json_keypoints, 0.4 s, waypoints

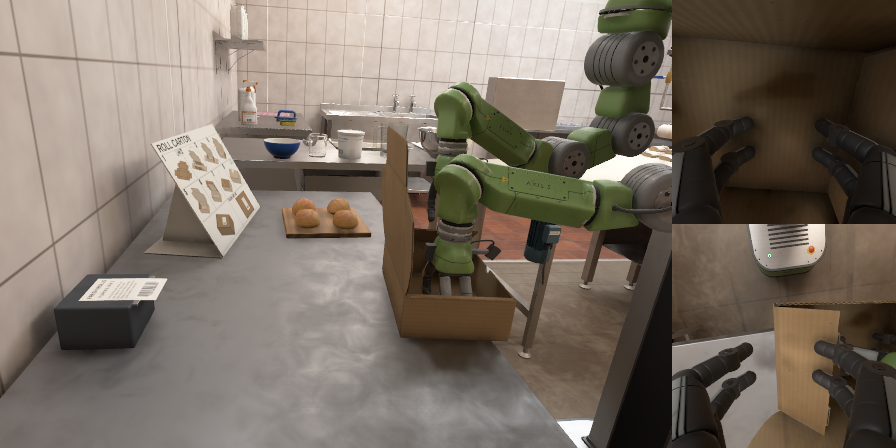R 473 -127 111, 0 6 -100, 11 99 6, 66, tips 18 -41 142, 18 41 143, -18 40 143, -18 -41 143. L 528 46 -6, 1 0 -100, 6 100 0, 65, tips 18 41 143, 18 -41 142, -18 -41 143, -18 41 142. Base. Camera 846 730 404, -14 -93 -33, -99 13 5
{"right": {"points": [473.4, -134.2, 230.8, 468.6, -169.2, 108.4, 478.1, -84.3, 113.7], "thumb": [18.2, -40.8, 142.5], "index": [18.4, 40.8, 142.9], "middle": [-18.4, 40.5, 142.7], "ring": [-18.4, -41.0, 142.8]}, "left": {"points": [526.7, 46.5, 113.6, 530.3, 88.8, -6.5, 524.9, 3.5, -6.3], "thumb": [18.5, 40.8, 142.7], "index": [18.4, -40.7, 142.4], "middle": [-18.4, -41.0, 142.6], "ring": [-18.4, 41.2, 142.4]}, "base": [0.0, 0.0, 0.000]}

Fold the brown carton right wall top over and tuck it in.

{"right": {"points": [476.1, -115.8, 183.6, 470.7, -159.3, 63.8, 480.3, -73.1, 63.4], "index": [18.4, 42.0, 143.2], "middle": [-18.4, 41.5, 142.9], "ring": [-18.4, -41.1, 142.7]}, "left": {"points": [525.7, 46.5, 103.8, 528.6, 91.5, -16.1, 523.1, 1.7, -16.2], "thumb": [18.5, 41.3, 143.0], "index": [18.4, -43.8, 143.6], "middle": [-18.4, -42.5, 143.7], "ring": [-18.4, 38.3, 143.1]}, "base": [-0.1, 0.1, 0.000]}
